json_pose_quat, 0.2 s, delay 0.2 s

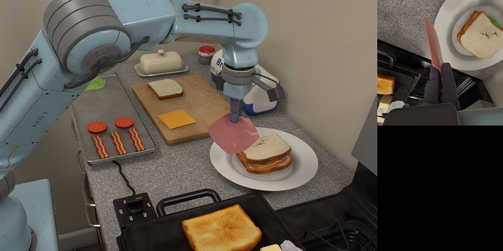R 591 -16 181, 1 0 -100, 77 64 1, 3. Base. Camera 226 -695 626, 30 80 -52, 94 -35 1
{"arm": {"position": [0.591, -0.016, 0.181], "rotation": [0.004, 0.424, 0.906, 0.002], "gripper": 0.003}, "base": [0.000, 0.000, 0.000]}

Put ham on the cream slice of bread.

{"arm": {"position": [0.658, -0.014, 0.145], "rotation": [0.005, 0.424, 0.906, 0.001], "gripper": 0.005}}
